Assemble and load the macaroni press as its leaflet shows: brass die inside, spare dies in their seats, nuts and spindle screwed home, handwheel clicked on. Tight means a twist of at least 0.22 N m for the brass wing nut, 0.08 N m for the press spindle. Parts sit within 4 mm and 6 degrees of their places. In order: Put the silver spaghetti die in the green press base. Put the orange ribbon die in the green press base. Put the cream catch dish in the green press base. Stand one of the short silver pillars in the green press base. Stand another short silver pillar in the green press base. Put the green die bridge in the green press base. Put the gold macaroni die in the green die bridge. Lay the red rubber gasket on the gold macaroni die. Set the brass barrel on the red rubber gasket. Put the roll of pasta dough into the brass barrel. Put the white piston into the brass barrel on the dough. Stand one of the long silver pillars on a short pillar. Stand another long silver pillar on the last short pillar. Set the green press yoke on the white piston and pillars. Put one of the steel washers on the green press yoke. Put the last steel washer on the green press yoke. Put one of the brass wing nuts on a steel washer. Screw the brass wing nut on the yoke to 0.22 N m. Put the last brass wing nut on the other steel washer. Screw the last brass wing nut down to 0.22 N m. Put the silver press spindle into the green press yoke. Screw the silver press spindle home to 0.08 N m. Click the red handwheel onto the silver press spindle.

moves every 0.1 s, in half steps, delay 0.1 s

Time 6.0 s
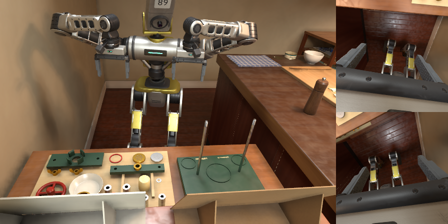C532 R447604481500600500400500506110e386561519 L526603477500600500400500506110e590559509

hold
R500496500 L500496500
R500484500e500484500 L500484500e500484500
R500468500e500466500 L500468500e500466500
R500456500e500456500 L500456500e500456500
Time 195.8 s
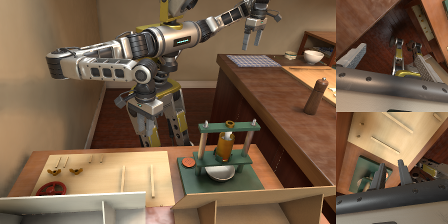C532 R484621405501600500427500568027e417573431 L602577521500600500430500428110e612544589

R405548501500524502500e450534577
R405548499500522502500e457532578
R405548499500520500500
R405548501500518500500
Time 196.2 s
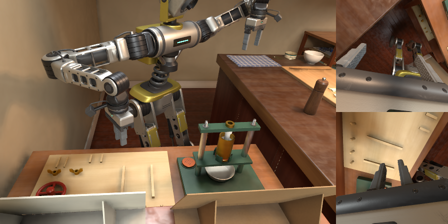C532 R463632405501600500441500581027e405581448 L602577520500600500430500429110e612544589

R405548501500518502500
R407550502500522502500e482512564
R405550501500524500500e487514559
R405550499498526500500e492514549
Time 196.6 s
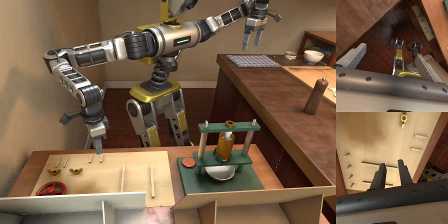C532 R442643406500600501454500589027e399583464 L602577521500600500430500428110e612544589

R405550501500526502500e493508543
R407548500500526502500e497510532
R407550502500526502500e500514524
R409548500500524500500e501514518
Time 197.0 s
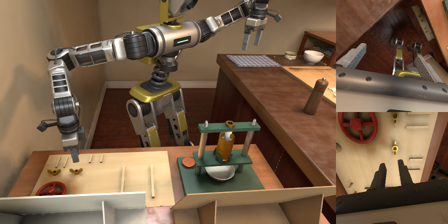C532 R421654406500600500472500596027e398586473 L602577521500600500430500428110e612544589

R415544501500520500500e502514512
R433536502498516500500
R453524501498512502500
R476512500500506502500
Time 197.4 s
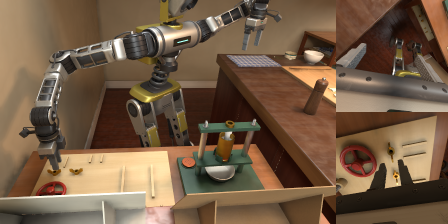C532 R403664406501600500488500599027e398589476 L602577520500600500430500428110e612544589

hold
hold
hold
R500516498
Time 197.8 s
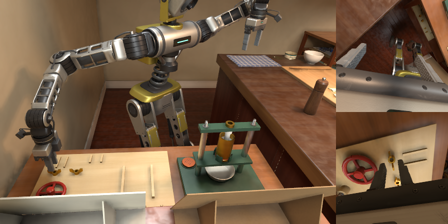C532 R400665407500600500491500600027e399589476 L602577521500600500430500428110e612544589

R500532498
R500538500
R500534500
R500522500
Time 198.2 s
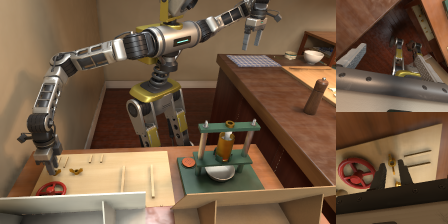C532 R400671406500600500491500600027e399591474 L602577520500600500430500429110e612544589

R500512500e504514501
R500506500e502508498
Re500500500
hold
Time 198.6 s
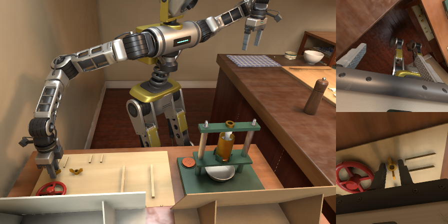C532 R400674406500600500491500600027e400593474 L602577521500600500430500428110e612544589

R500500500500500500484
hold
hold
hold
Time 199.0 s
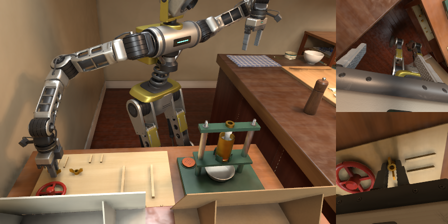C532 R400674406500600500491500600018e400593473 L602577521500600500430500428110e612544589

R500500500500500500492
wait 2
R500480500
R506458501
R532446501e494482511
R561444501e495484507
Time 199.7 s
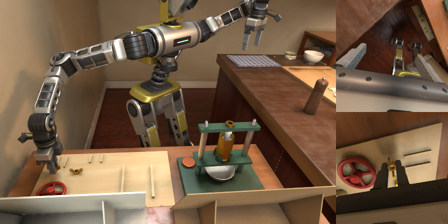C532 R401668406500600500491500600018e399591474 L602577521500600500430500428110e612544589

R579444502e496486501
R588442504500502500500e497486495
R593442502e500492486
R593444502e502492476
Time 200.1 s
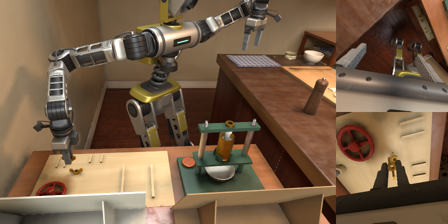C532 R419656407499600499491501600018e398587475 L602577521500600500430500428110e612544589

R593444502e503492466
R593444502502502498500e507496457
R593444502
R593444502
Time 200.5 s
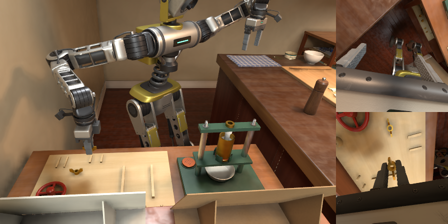C532 R439643407500600500492500600018e399586468 L602577521500600500430500428110e612544589

R593446502
R595448503e523492429
R595448503500502500500
R595448503
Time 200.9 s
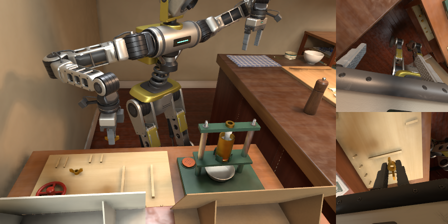C532 R460631408500600500493500600018e402583454 L602577521500600500430500429110e612544589

R597450503
R597452503
R597454501
R599454501
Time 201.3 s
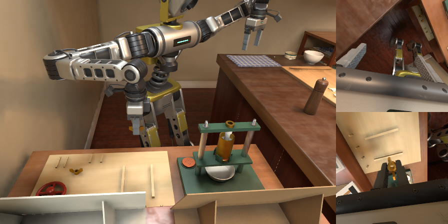C532 R481620408499600500493500600018e413576435 L602577521500600500430500428110e612544589

R599456503500502498500
R599456503
R599458503e589448449
R601460502e594446458
